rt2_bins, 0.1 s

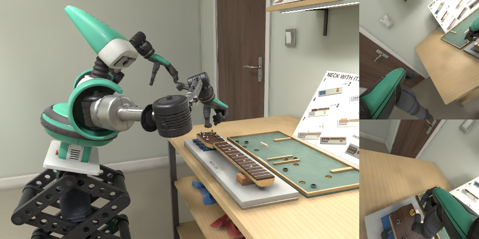R 521 -98 77, 0 -1 -100, 82 58 0, 11, tips 18 28 106, 18 66 107, 6 43 74, -10 41 65, -22 40 59. L 403 230 224, 0 0 -100, -100 0 0, 96, tips 15 12 123, 21 -106 124, 4 -106 125, -13 -107 122, -28 -104 102. Base. Camera 88 -1277 432, 24 94 -25, 97 -26 -5

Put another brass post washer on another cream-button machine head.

0 137 120 128 128 128 132 218 128 128 128 128 128 128 128 128 128 128 128 128 129 127 129 128 128 128 128 128 128 0 128 128 128 128 128 128 128 128 128 128 128 128 128 128 128 128 128 128
